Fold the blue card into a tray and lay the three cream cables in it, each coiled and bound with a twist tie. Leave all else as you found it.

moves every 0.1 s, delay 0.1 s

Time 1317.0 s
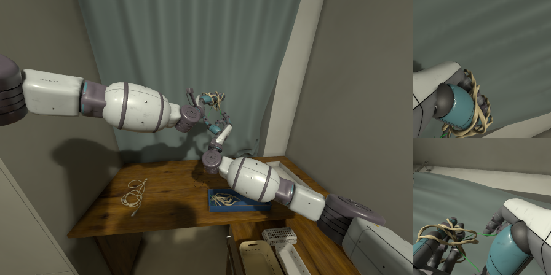C522 R510543426459446573590488542057t521505653i521610655m508554593e599593318 L516521429589483541542500409000t523451655i531435656m506438654e396502315 E500523

hold
Rt500502500i500499500
Rt500505500i500495500
R500500501t500509500i500492500
Rt500511500i500489500
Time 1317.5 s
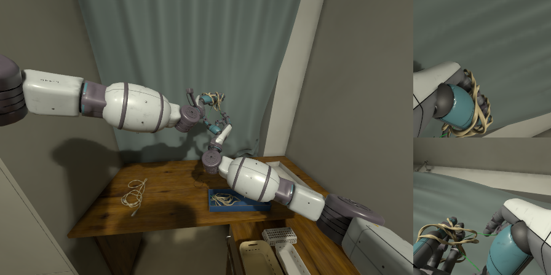C522 R510543426459446573590488542055t522507653i521609655m508554593e599593318 L516521429589483541542500409000t523451655i531435656m506438654e396503315 E500523

Rt500511500i500489500
Rt500506500i501494500m500500499
Rt500498500i500499500m501500500
Rt500499500i500498500m501500500
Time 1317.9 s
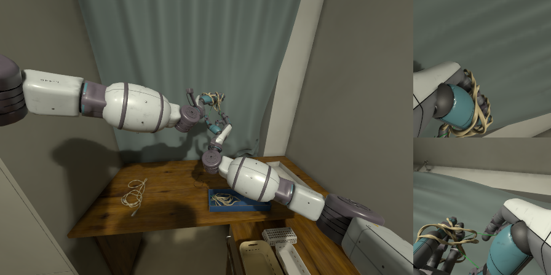C522 R510543426459446573590488542038t522518653i521597655m508554593e599593318 L516521429589483541542500409000t523451655i531435656m506438654e396503315 E500523

Ri500499500
Rt500512499i501488499m500500498
Rt502524496i503477496m499499496
Rt502529495i504472494
Rt501518496i502483496m500500496
